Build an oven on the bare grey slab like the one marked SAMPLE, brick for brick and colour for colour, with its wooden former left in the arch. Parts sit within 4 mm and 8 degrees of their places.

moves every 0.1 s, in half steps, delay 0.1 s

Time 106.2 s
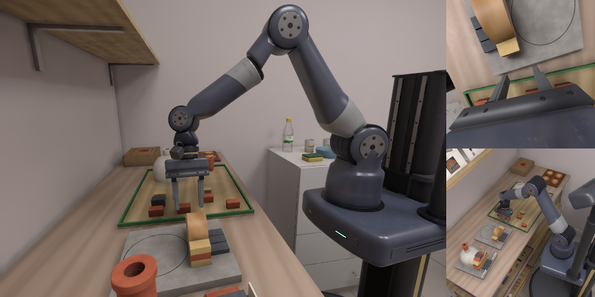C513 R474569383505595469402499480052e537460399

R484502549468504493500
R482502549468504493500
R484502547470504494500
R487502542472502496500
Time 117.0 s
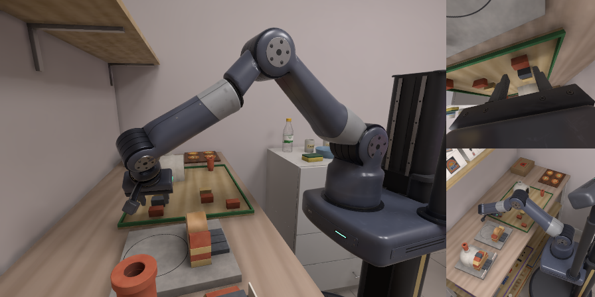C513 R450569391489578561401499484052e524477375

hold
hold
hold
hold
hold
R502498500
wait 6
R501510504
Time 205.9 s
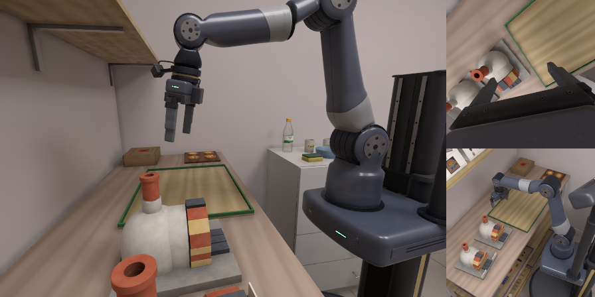C513 R471520381482598503515500599110e563445392

hold
hold
hold
R500498500
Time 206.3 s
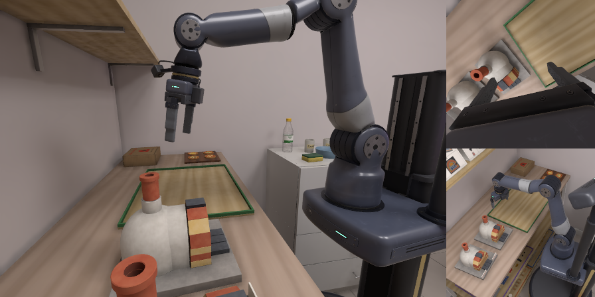C513 R471520381482598503515499599110e563445392

hold
R500500500
hold
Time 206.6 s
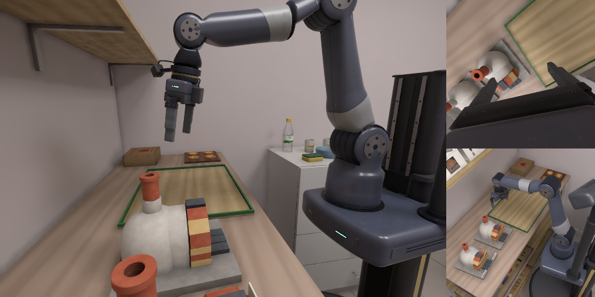C513 R471520381482598503515499599110e563445392

hold
hold
hold
hold
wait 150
done
